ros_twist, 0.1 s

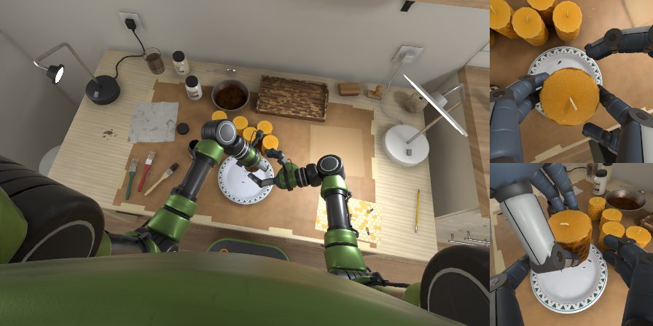R 423 8 169, 41 77 -49, 88 -47 0, 83, tips 0 -51 145, 12 50 146, -12 50 146. L 439 37 166, 27 -15 -95, -50 -87 0, 55, tips 0 35 145, 12 -35 147, -12 -38 147. Camera 89 9 1012, 37 6 -93, 16 -99 0

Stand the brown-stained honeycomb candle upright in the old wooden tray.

right_twist: {linear: {x: 0.019, y: 0.045, z: -0.035}, angular: {x: 0.00, y: 0.00, z: 0.00}}
right_gripper: {position: 0.073}
right_thumb: {thumb_x: 0.000, thumb_y: 0.024, thumb_z: 0.000}
right_index: {index_x: 0.000, index_y: 0.000, index_z: 0.000}
right_middle: {middle_x: 0.000, middle_y: 0.000, middle_z: 0.000}
left_twist: {linear: {x: 0.000, y: 0.000, z: 0.000}, angular: {x: 0.00, y: 0.00, z: 0.00}}
left_gripper: {position: 0.040}
left_thumb: {thumb_x: 0.000, thumb_y: 0.000, thumb_z: 0.000}
left_index: {index_x: 0.000, index_y: 0.000, index_z: 0.000}
left_middle: {middle_x: 0.000, middle_y: 0.000, middle_z: 0.000}
